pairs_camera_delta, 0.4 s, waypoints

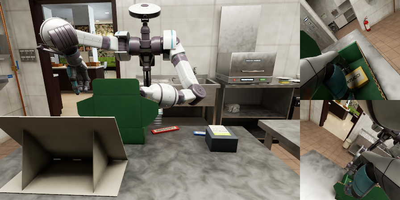R -336 -50 792, 2 97 26, 5 -26 96, 32, tips 21 32 153, 30 84 154, 5 84 154. L -186 179 941, 2 97 26, 99 -5 10, 53, tips 22 -19 153, 30 -93 155, 5 -93 155. Base. Camera 453, -1 -96 -27

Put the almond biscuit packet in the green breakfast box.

R: position x=+0 y=+1 z=+0 rotation rx=+0.2 ry=+0.3 rz=+0.0 grip=+1 thumb thumb_x=+0 thumb_y=+0 thumb_z=+0 index index_x=+0 index_y=-1 index_z=+0 | L: position x=+2 y=+0 z=+0 grip=+9 thumb thumb_x=+0 thumb_y=+5 thumb_z=+0 index index_x=+0 index_y=-7 index_z=+0 middle middle_x=+0 middle_y=-7 middle_z=+0 | base forward=+0 left=+0 turn_left=+0.0
